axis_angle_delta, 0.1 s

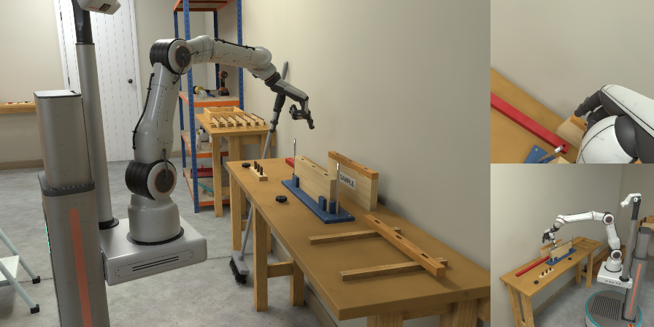R 680 175 234, 2 -1 -100, 96 -27 2, 98, tips 21 -15 175, 23 148 176, 8 62 108, -14 57 94, -30 56 84. Base. Camera -263 -1185 511, 46 85 -25, 88 -48 -2

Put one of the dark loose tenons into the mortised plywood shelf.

position: 0.0 0.0 0.0; gripper: 9.9; thumb: 0.0 -0.1 0.0; index: -0.2 0.1 0.0; middle: 0.1 0.0 -0.3; ring: 0.0 0.0 0.0; little: 0.0 0.0 0.0
base: 0.0 0.0 0.0
